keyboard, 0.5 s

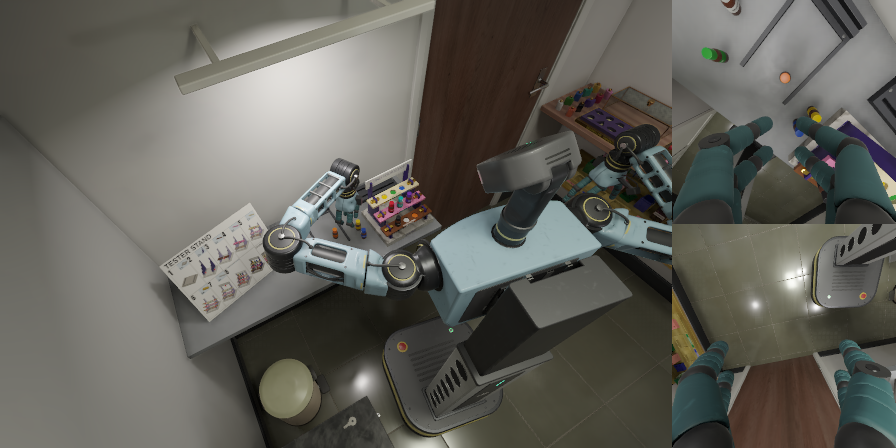R 709 846 670, -1 100 0, -96 -1 -28, 112, tips 19 -66 131, 19 66 131, -19 66 131, -19 -66 131. L -30 922 690, 0 100 -1, 33 1 94, 23, tips 19 20 131, 19 -19 131, -19 -20 131, -19 20 131. Base. Camera 1061, -6 81 59, 100 8 0

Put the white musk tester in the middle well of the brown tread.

L> a119 f37 s14 i1 q18
